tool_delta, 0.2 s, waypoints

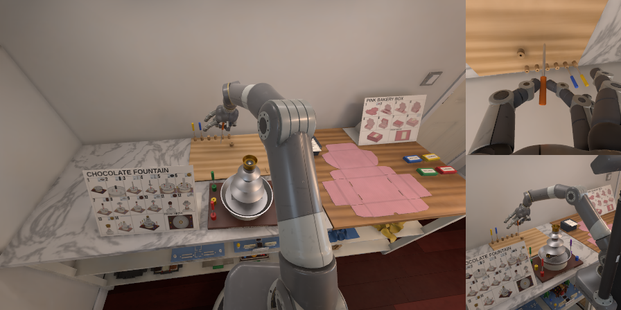R -54 575 795, -20 89 42, -98 -19 -8, 8, tips 0 -17 176, 30 96 175, 0 14 178, -30 95 176. Base. Camera 782, 0 71 70, 100 0 0

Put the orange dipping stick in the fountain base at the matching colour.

R520480482512510524492t500509496i500500500m500485494r500500500
